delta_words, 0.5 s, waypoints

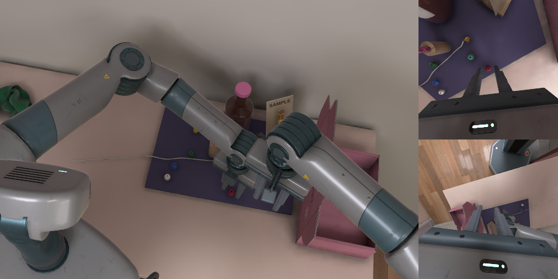R 189 994 405, 0 100 0, -83 0 55, 36. L 156 1365 582, 0 100 0, 83 0 -55, 36. Base. Camera 1411, 6 88 48, 100 -7 0

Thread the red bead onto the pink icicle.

R right 0 tipaway 0 L down 22 away 2 B500500500
